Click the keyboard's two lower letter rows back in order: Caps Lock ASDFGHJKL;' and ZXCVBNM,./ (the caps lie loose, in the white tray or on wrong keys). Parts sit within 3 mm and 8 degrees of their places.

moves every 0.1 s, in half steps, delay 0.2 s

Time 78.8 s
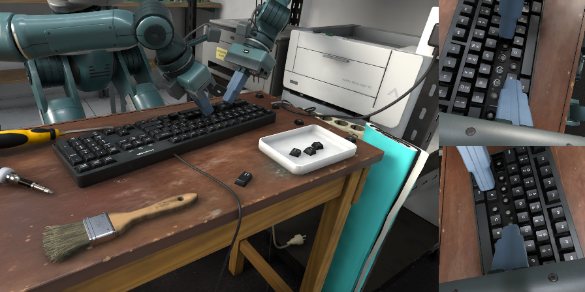C529 R498567403544582536564500423000e400528374 L507567419457582463436501577000e542506512

R502506499
hold
hold
R503496497 L500530500
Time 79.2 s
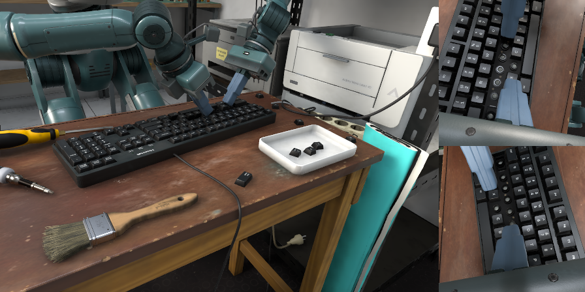C529 R498567403544583536564500423000e400528374 L508568420456581462436501577000e542507513

R499484496 L500514500
R486476486 L500500500
R468478475 L497486497
R445484457 L488476486
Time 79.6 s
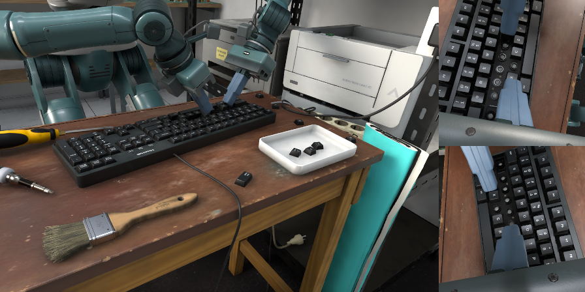C529 R496564401543583536564500423000e399528373 L508567420456582464436499577000e542507512

R424492441 L475474474499500498522
R413500435 L458482454
R412504436 L443488439
R422506443 L433492428500498500500
